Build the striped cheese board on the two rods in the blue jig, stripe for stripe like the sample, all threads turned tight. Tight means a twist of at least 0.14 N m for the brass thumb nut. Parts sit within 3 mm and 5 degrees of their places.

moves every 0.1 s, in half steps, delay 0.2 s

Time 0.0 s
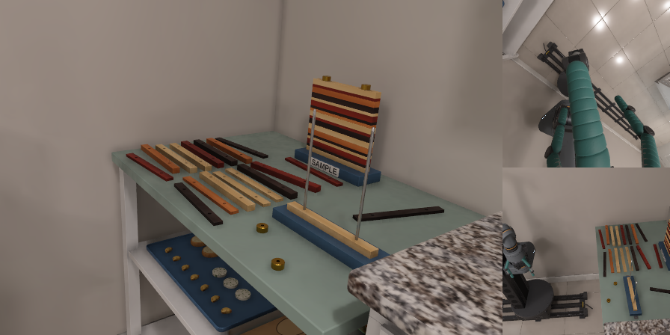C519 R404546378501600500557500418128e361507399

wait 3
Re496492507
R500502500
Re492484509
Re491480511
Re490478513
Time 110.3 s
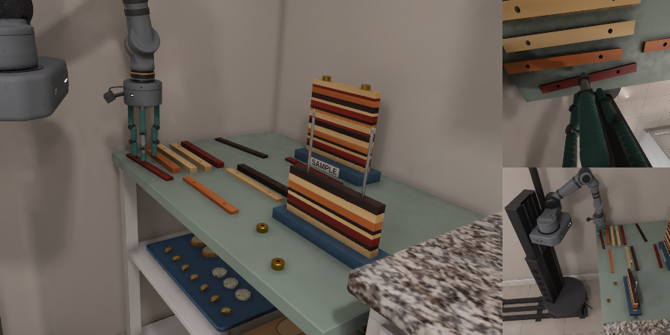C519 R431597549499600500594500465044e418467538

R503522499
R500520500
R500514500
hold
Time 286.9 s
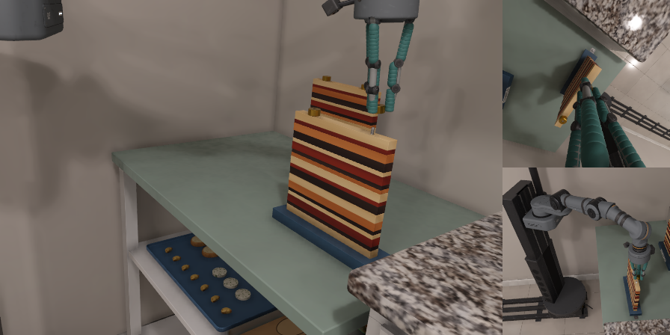C519 R557533442507600499542496409022e494456453

R501502498494416501500
R500498500494416501500
R499498502494420501500
R500498500497450501500
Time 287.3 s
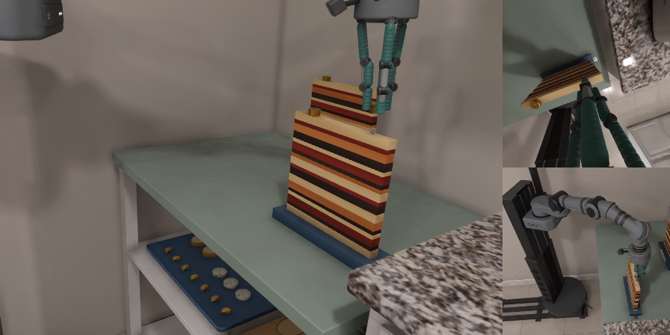C519 R557533442507600499588493453022e494453451

R500500500
hold
R500500500500500500500
hold
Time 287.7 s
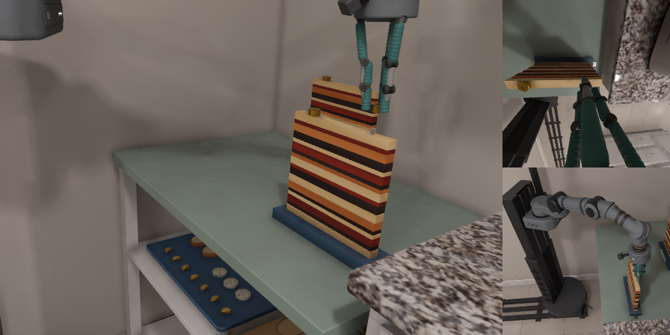C519 R557533442507600499598493482022e494453450

hold
R498504499
R496508495501500503500
R496510495
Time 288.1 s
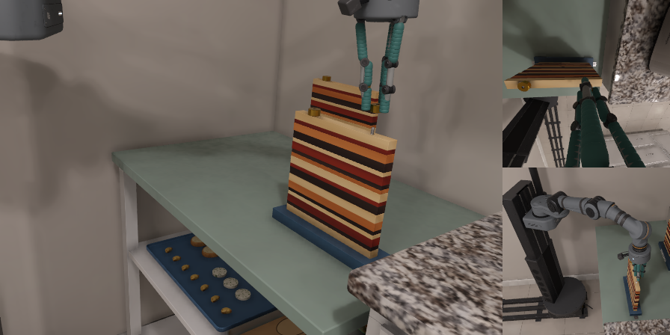C519 R557533442507600499598493482022e494453450

R497510493501500503500
R496510495501500503500
R498510496501500503500
R499508497
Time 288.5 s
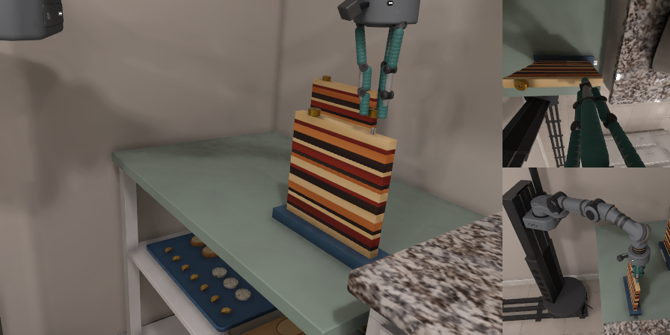C519 R556535441505600499598495482022e494456449

R499510497
R498510499
R498512499
R501510498
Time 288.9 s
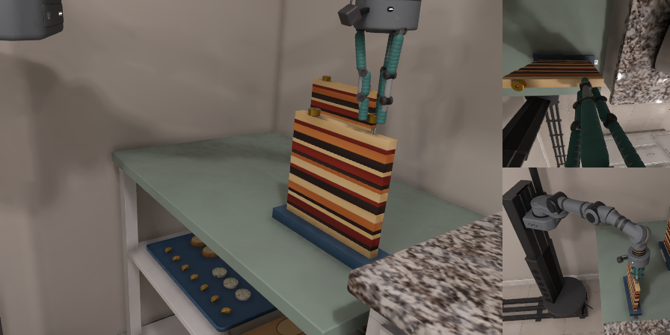C519 R556537440504600500598496482022e495459448

R500512500
R500512500
R500510500
R500508500
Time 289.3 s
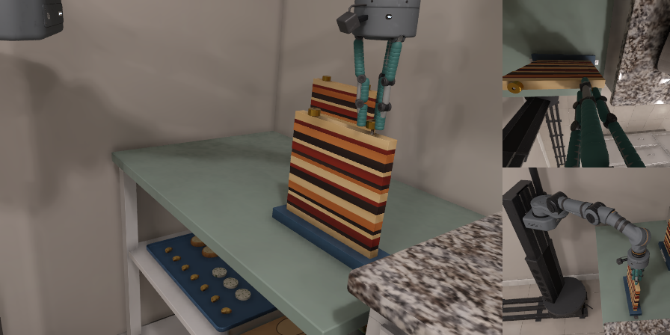C519 R556540440504600500598496482022e495459448

R499506502
R500500500
hold
hold
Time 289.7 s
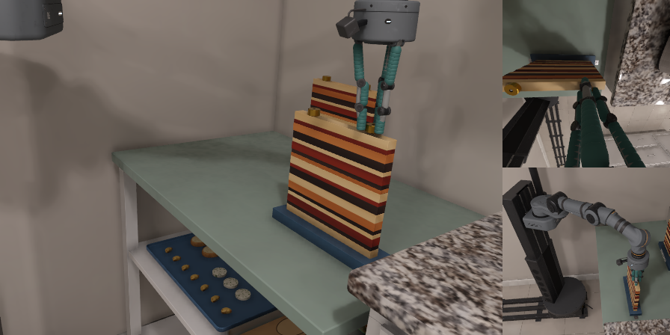C519 R556541440504600500598496482022e495460448

hold
R501500503
hold
R501500503500502500500
R501500503502530501500
R501500503503572499500
R499500502503596499500
